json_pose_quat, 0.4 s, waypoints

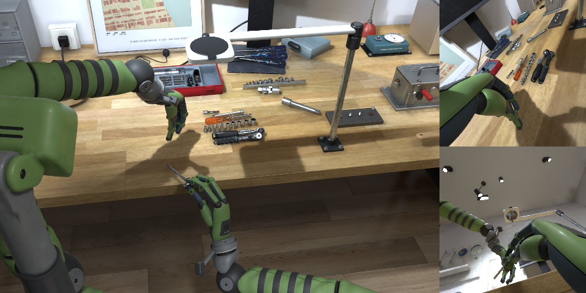R 426 161 829, 22 95 24, 34 -31 89, 6, tips 15 31 146, 24 54 145, 6 50 144. L 531 312 857, -5 0 -100, -99 -15 5, 18, tips 15 -24 147, 23 -57 143, 6 -57 144. Camera -140 -351 1628, 60 45 -66, 60 -80 0
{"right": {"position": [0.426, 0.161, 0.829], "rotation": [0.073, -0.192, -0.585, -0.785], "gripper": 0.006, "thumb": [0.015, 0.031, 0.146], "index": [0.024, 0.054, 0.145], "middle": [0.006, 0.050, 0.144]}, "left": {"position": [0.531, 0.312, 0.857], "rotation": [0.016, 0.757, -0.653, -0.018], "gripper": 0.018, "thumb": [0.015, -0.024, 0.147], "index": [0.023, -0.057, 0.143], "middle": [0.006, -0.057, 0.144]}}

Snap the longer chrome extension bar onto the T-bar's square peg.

{"right": {"position": [0.421, 0.142, 0.867], "rotation": [0.073, -0.191, -0.584, -0.785], "gripper": 0.000, "thumb": [0.017, 0.040, 0.146], "index": [0.021, 0.043, 0.140]}, "left": {"position": [0.596, 0.371, 0.862], "rotation": [0.003, 0.856, -0.517, -0.004]}}
